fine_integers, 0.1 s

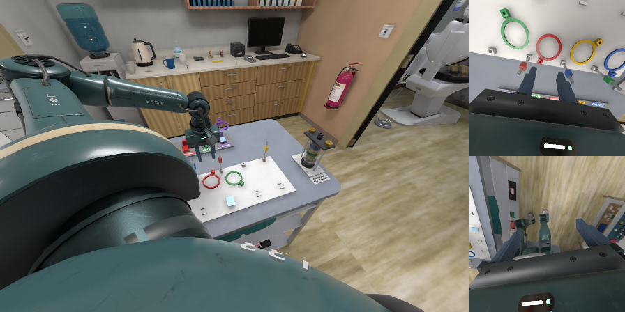R 351 -224 359, 0 0 -100, 0 -100 0, 110. L 304 443 130, 0 -1 -100, -90 45 0, 40. Base. Head 46 44. Camera 86 59 546, 50 52 -69, 72 -69 0
35128,-22410,35881,31412,3,-3,11000,30353,44265,13035,16529,-26677,67,4041,0,0,0,8108,7672

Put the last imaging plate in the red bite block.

35131,-22403,35881,31418,3,0,11000,29664,38314,12935,16369,-26676,101,4041,-7,3,0,8105,7672
